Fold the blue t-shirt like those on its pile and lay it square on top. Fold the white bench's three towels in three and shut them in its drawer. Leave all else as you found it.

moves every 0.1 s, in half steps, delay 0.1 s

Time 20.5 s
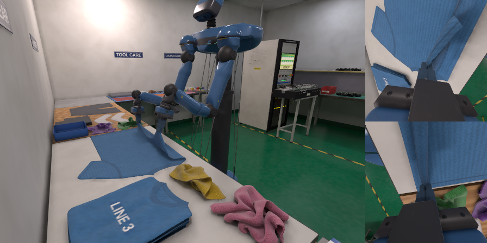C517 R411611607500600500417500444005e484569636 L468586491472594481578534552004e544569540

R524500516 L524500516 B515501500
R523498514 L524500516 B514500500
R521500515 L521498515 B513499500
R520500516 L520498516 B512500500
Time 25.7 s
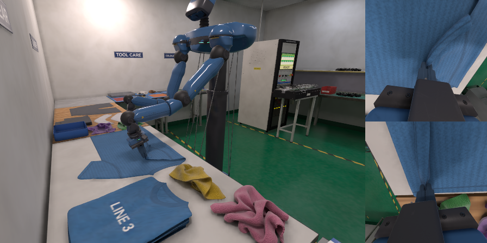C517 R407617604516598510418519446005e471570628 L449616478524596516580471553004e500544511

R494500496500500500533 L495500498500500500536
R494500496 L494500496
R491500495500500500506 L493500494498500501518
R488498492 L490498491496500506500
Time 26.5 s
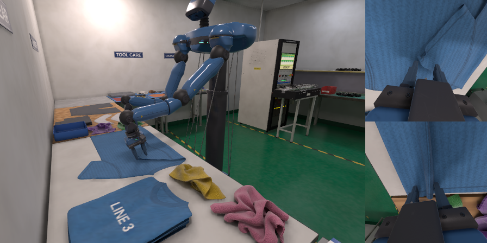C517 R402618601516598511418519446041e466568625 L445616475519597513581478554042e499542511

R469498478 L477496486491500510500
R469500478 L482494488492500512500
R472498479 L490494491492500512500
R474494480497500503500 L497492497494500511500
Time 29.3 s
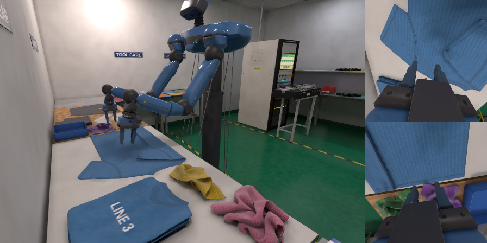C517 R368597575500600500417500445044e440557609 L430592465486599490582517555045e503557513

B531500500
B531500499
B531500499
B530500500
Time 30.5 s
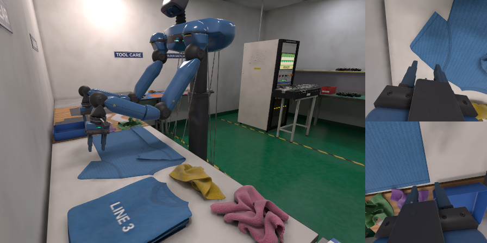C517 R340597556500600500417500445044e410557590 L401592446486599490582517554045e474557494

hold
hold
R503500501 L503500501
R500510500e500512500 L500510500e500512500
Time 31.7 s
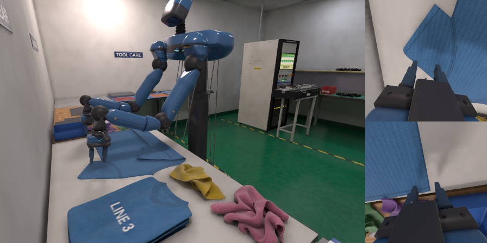C517 R340613556500600500417500445044e410571589 L401608446486599490582517555045e473571494

hold
hold
hold
hold
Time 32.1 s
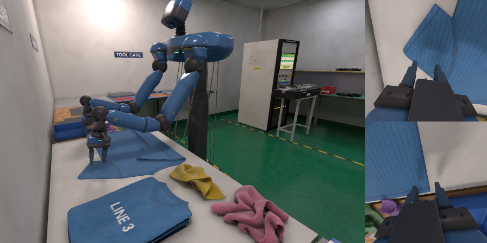C517 R340613556500600500417500445044e409573589 L400608446486599490582517554045e473573493

R505506507 L485508491503500497500
R507512512 L470518485504500494500
R508514514 L464520483506500493500
R508512514 L467518484506500493500
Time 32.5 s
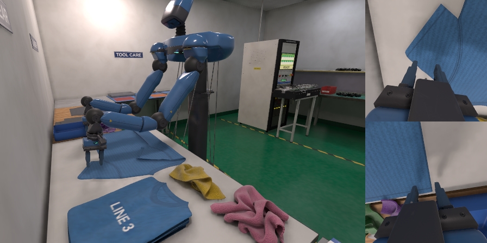C517 R341615558500600500417500445044e411574590 L396611444489599493583513555045e469570491

R507510512 L472516486504500494500
R507510510 L476516489504500494500
R506510508 L478516490506500493500
R505510507 L483516490506500493500
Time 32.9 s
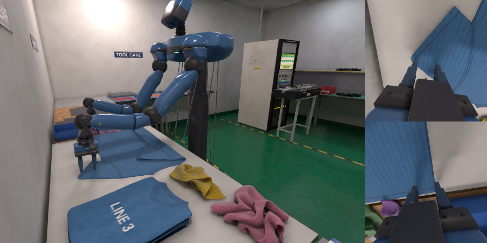C517 R342617560500600500417500445044e413576592 L390615441495600497583506555045e461561486

R504510505 L488516492503500492500
R502510504 L494514496504500494500
R501510502 L498512501503500497500
R501508502 L500510500
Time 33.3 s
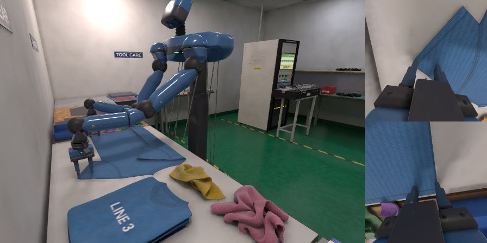C517 R343620561500600500417500445044e414577593 L387619439500600500583500555045e455552482

R503508501 L500512500
R502508499 L500512500
R500508500 L500510500
R500508500 L500510500
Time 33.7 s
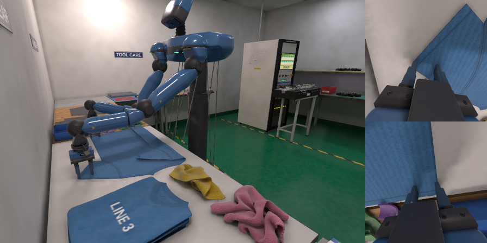C517 R343622561500600500417500445044e415577593 L388621440500600500583500555045e454551482

hold
R500508500500500500503
R500508500500500500503
R500508500500500500503
R500508500500500500503
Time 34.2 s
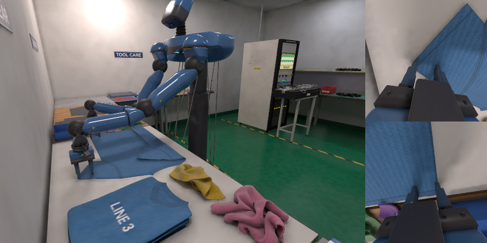C517 R343622561500600500417500445044e414577593 L387621439500600500583500555045e454550482

hold
R500508500500500500497
hold
hold
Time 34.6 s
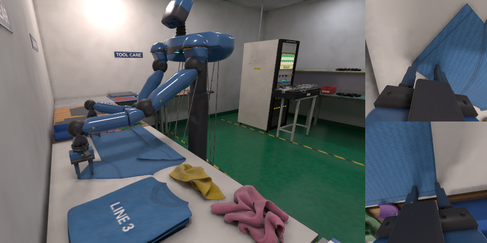C517 R343622561500600500417500445044e414577593 L387621439500600500583500555045e454550482

hold
R500508500500500500494 L500508500500500500493
hold
hold
L500508500499500498504
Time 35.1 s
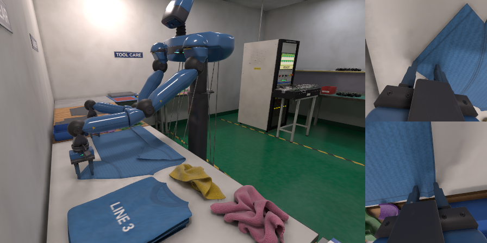C517 R343622561500600501417500445038e414577593 L387621439500600500583500555045e454551482

hold
hold
R500508500498500501493 L503508501502500499494
R503508501 L503508503
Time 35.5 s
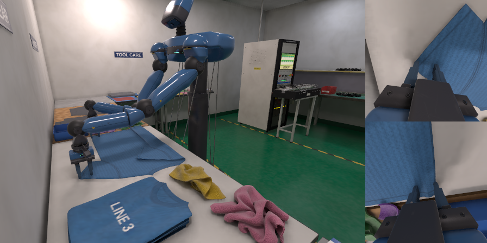C517 R343622561500600501417500445038e414577593 L387621439500600500583500555038e454551482

R506508504500500500490 L507508506500500500490
R507508506 L509508507500500500490
R506508504500500500490 L509508505499500498490
R506508504500500500490 L507508506501500497490
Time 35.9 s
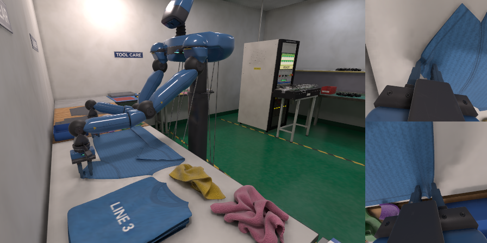C517 R344622562500600500417500445028e415578593 L388621440499600500583501555029e455553483

R506508504500500500494 L507508506502500499490
R507508506 L509508505
R507508506499500498494 L509508505499500498491
R509508505499500498494 L509508505499500498491
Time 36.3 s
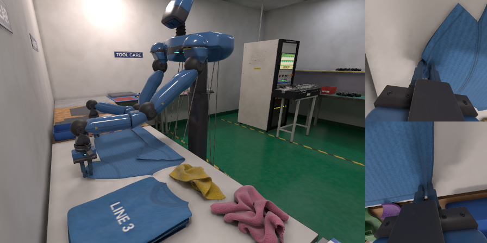C517 R345622563499600500417500445013e417579594 L390621441499600500583501555019e457555484

R509508505 L509508507502500499491
R509508507 L510508509
R509508507 L509508507501500497492
L506508504499500498495
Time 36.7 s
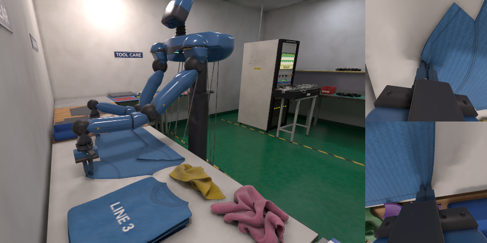C517 R347622564500600500417500445005e418580595 L391621442499600500583500555010e459558485

L503508503500500500495
hold
hold
hold
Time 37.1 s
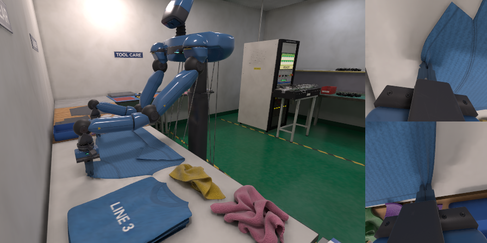C517 R347622564500600500417500445005e419580595 L392621442499600500583501555004e459559485

L501508502501500497490
hold
hold
R501502502 L503500501
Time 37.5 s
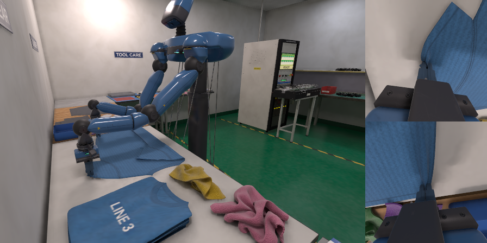C517 R347622564500600500417500445005e419580595 L392621442500600500583500555003e459558485

R501496502 L503494501
R501492502 L503486503
R501488502 L503480503
R503486501 L506478504
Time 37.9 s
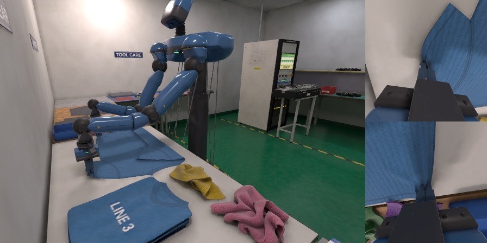C517 R347620564500600500417500445005e419580595 L392619443500600500583500555003e459559485

R503486501 L506476504
R503488503499500503500 L507474506496500506500
R503490503498500505500 L509472507492500512500
R506490504 L517472510492500512500
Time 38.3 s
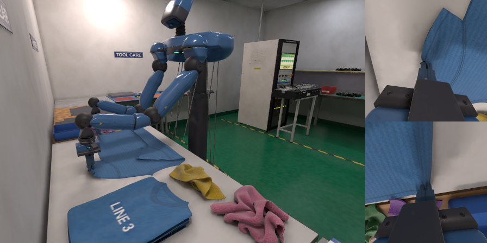C517 R348618565499600499417499445005e419580595 L393614444497600498583504555003e461562487

R509488505497500503500 L521468515492500512500
R509488507496500506500 L527466517492500512500
R509490507 L528466519492500512500
R509490507497500503500 L530466520492500512500
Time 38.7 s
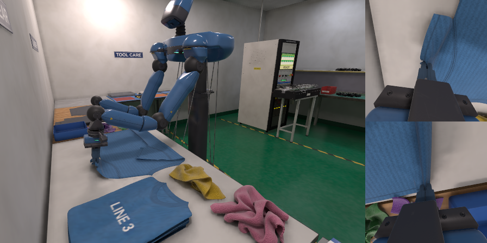C517 R350615566495600497417494445005e422582597 L399606447487599492582515555003e470571492

R509490507497500503500 L531466522492500512500
R509490507498500505500 L533466521492500512500
R511492506498500505500 L533468521492500512500
R512492508495500504500 L530470520490500513500
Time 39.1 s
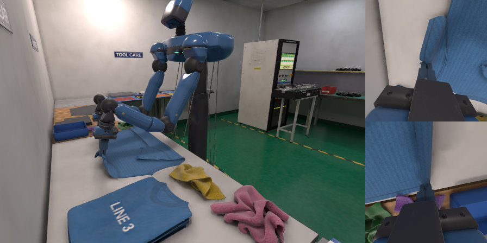C517 R352613567492600495417491445005e425583598 L406599451478596485580527553003e478578497

R510490509495500504500 L531470522490500513500
R512490508498500505500 L534468523492500512500
R512490508498500505500 L536468524492500512500
R512492508496500506500 L539468525490500513500
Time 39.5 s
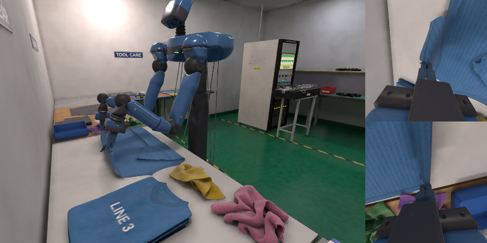C517 R354611569488599492417486445005e428585600 L413592456468592479577538551003e486583503

R512492508496500506500 L539470525491500515500
R512492508495500504500 L540472527491500515500
R514494507495500504500 L540478527490500513500
R512494508498500505500 L537484526492500512500
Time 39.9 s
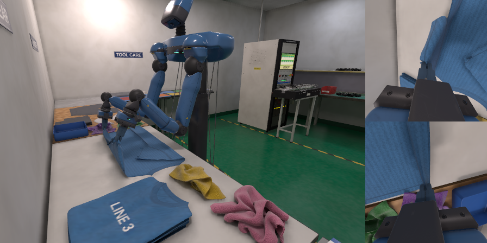C517 R357609570484598489418481446005e433586602 L422585462458587472572550548003e496587509

R512496508498500505500 L536490524492500512500
R512500508498500505500 L538498523
R512502508497500503500 L539506525500500500500
R512502508495500504500 L537512526503500497500
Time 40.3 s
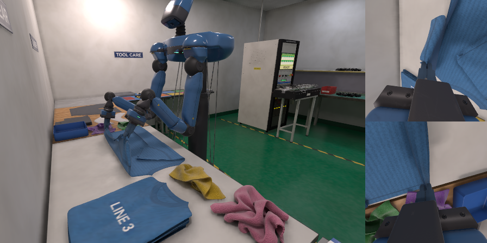C517 R360609572481597487419477446005e437588604 L431584467453582469569557545003e507590516

R512502508496500506500 L537516526
R513504510 L539522525503500497500
R515506509497500503500 L539524525
R512506508496500506500 L537526526501498497500
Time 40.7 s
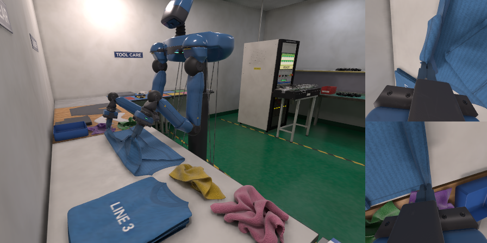C517 R363610574477596485420473447005e442589607 L439588473455584471570554546003e516591521

R512506508 L537530526501500497500
R511506506497500503500 L536530524503500497500
R509506507497500503500 L534530523503500497500
R509506507498500505500 L530530520501500497500
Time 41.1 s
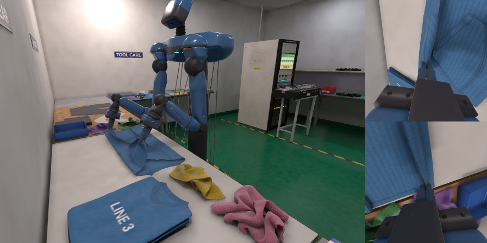C517 R365611576474595483421469448005e448590609 L447594479457586472571552548003e528590528

R509506505498500505500 L529528518501500497500
R509506505497500503500 L528526519503500497500
R509508505497500503500 L525526518503500497500
R506508504497500503500 L524526516503500497500
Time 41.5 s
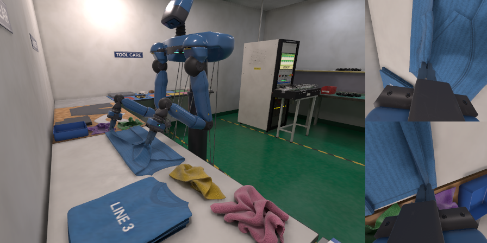C517 R367613577471594481422465448005e453590610 L454601483459587473573549548003e537588534

R506506504497500503500 L523526514503500497500
R506506504497500503500 L521526515502500495500
R505508502498500505500 L521528513
R505508502498500505500 L519528514503500497500
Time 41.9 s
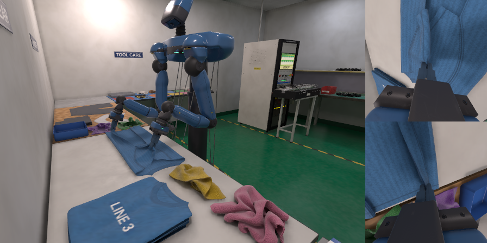C517 R368614578468592479423462449005e457591612 L459607486462589474574546549003e544585538

R506508504497500503500 L518528512503500497500
R503508503497500503500 L517528510503500497500
R503508501497500503500 L515526509503500497500
R503506501 L507516506
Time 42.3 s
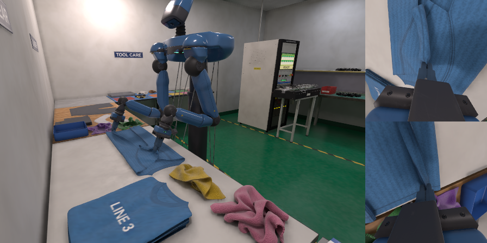C517 R370616578466591477424459450005e461590613 L463613488464590477575543550003e549583541

hold
R500500500
hold
hold
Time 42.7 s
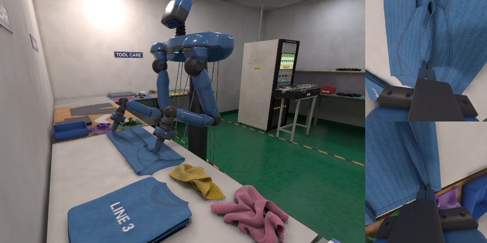C517 R370617578465591477424458450005e462590613 L463615489465591477575542550003e551582542

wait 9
R502500499500500500508 L503500501500500500510
R504502498500500500522 L503502501500500500524
R506502499 L503502503
R507500501500500500535 L505502502500500500533
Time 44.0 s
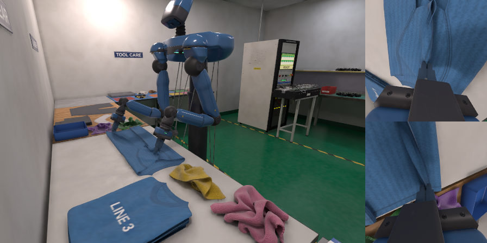C517 R370617578465591477424458450005e462590614 L463615489465591477575542550007e551582542

R508500503 L506502504
R510500502500500500509 L509500505501500497506
R514500507501500497500 L512500508502500495500
R521500513505500496500 L515500511506500493500
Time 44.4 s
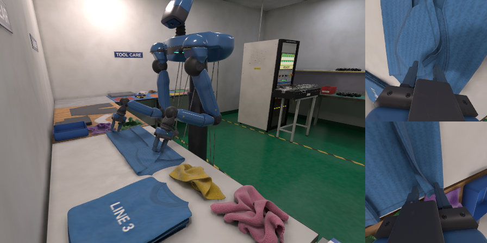C517 R372617578465591477424458450041e464590614 L465615490465591477576542550041e552581543

R529500518506500493500 L519498514507500491500
R537500521504500494503 L524498516507500491503
R538500523504500494500 L525498518507500491500
R536500524506500493500 L524498516505500491500
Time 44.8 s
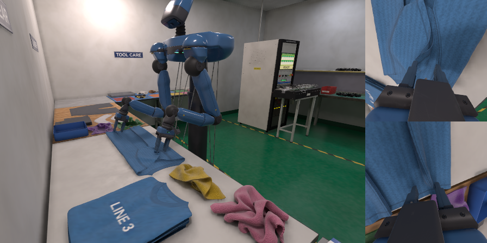C517 R378617582469593479423463449044e469590615 L469615493471594481578535552044e553581543

R527498517506500493500 L518498512505500491500
R519498509503502492503 L512496508507498491503
R508492499499508494500 L500490500508490494500
R499482492496516495500 L489482494507482497500
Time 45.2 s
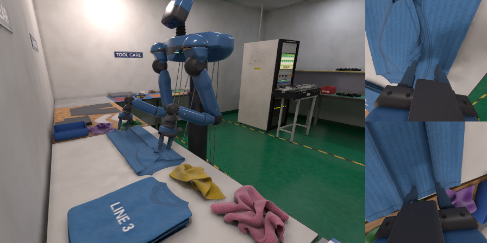C517 R385617586474595483421469448047e472589616 L473614496478596485580527554047e552581543

R493470488494520496500 L479472487506480498500
R489460483494522496503 L473466483506478499503
R485460480494522496500 L471466482506478499500
R487464479494522496500 L468470481507478501500
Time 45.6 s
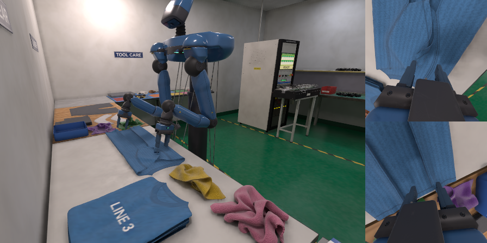C517 R383611583474595483413469461050e467590615 L469609493481597487571523567050e543586537

R489470479494522496500 L468476481505478507500
R489476479492524497504 L468480481502476510504
R489478479492526497500 L466480482502474510500
R490480476491524495500 L462480481503474512500
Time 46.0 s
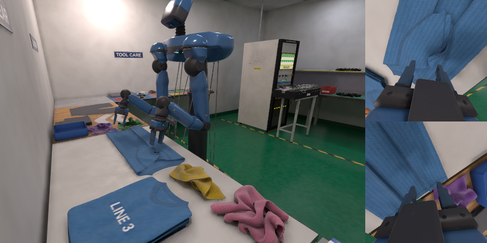C517 R380604578474595483407470479054e459591613 L462603489479597487557522579054e532589531

R490482472491524495500 L459482480501474513500
R490484472492526497504 L456482479500476511504
R489484470492526497500 L455480480502476510500
R490486467490524498500 L454484478503474512500
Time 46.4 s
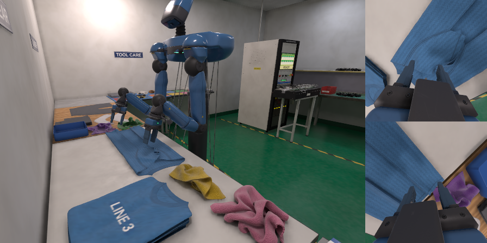C517 R378600573473595482404473500058e453590610 L453599485474595484538525589058e524590526

R490490467490524498500 L453488476501474513500
R491492469492524497500 L454490478501476513500
R494494481495514498500 L471494488501486508500
L490498496501496502500
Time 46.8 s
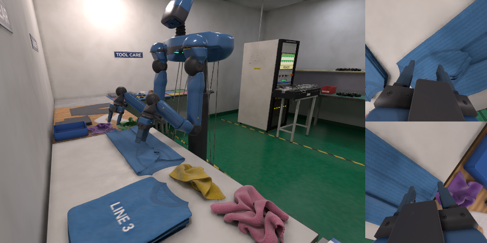C517 R376597565472594481405475520058e449590607 L443596480469593480517526595058e516591522

R500500500500500500500 L500498500
hold
hold
hold
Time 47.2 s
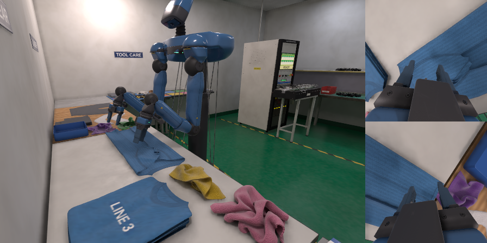C517 R376597565472594481405476522058e448590607 L441596479469593480515526595058e515591521

L503514503504490498495
L509526507509478496488
L510530509512474497500
L510530509510474498489
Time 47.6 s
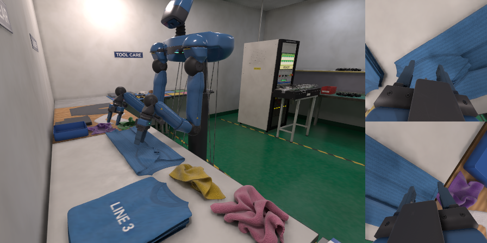C517 R376597565472594481405476522058e448590607 L442599480472594480508523597051e516591522

L512528508510476498500
L512526508512476497493
L510524509512474497500
L511524511511474495493
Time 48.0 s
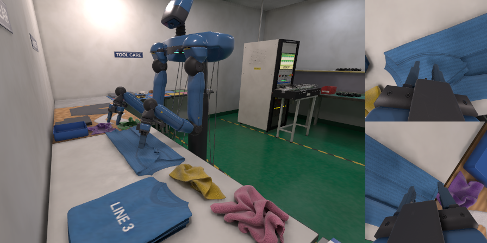C517 R376597565472594481405476522058e448590607 L445605482477596483489514598033e519591523

L513524510511476495500
L515522509510476498494
L515522509510474498500
L512522508512476497500
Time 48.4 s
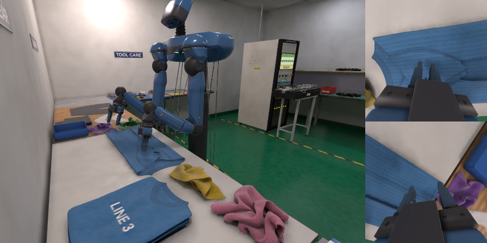C517 R376597565472594481405476522058e448590607 L447611484483598487470507595020e520590524

L512520508509476496500
L513520510506478498500
L515518511506478498500
L517514510506480498500
